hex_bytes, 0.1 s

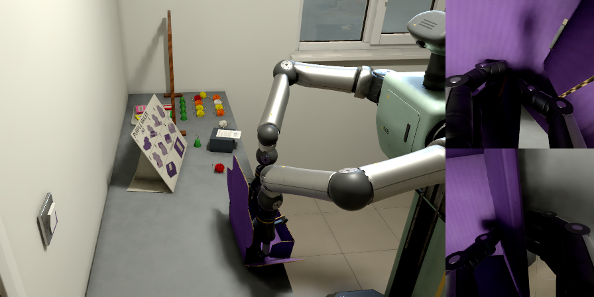R 140 949 1222, -10 99 -4, -17 2 98, 30, tips 0 -33 145, 23 16 145, 0 15 145, -23 15 145. L 128 961 1000, -11 99 2, 47 7 -88, 0, tips 0 -1 141, 23 -24 146, 0 -16 146, -23 -20 146. Base. Camera 981, 1 49 87, 100 -1 0

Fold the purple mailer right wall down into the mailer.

7FC809823800800800E34800800800800800800800800800800800800800800800800800800FFF800800800800800800800800800800800800800800800
